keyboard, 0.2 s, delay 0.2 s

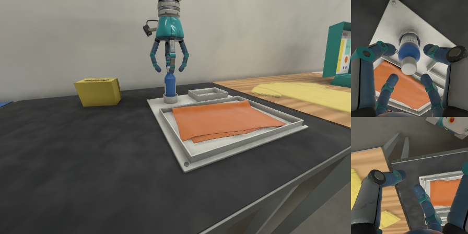R 386 -18 149, 0 100 -1, -84 0 55, 19, tips 0 -16 123, 96 0 109, 0 16 123, -95 0 110. L -18 43 411, 0 100 0, -19 0 98, 56, tips 0 35 123, 35 0 123, 0 -34 123, -35 0 123. Base. Head 12 29. Camera 164, 0 48 88, 100 0 0

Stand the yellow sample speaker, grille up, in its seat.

L> a21 r12 w1 e4 z70 thumb 0 14 0 index 14 0 0 middle 0 -14 0 ring -13 0 0
